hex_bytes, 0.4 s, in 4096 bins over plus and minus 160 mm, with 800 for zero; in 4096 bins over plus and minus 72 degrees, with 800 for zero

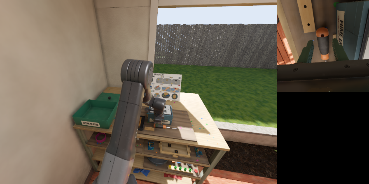R 147 650 602, 3 98 20, 16 -21 97, 41. Camera 1577, 0 52 86, 100 0 0

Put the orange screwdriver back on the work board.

83284244479A79C7F39FD
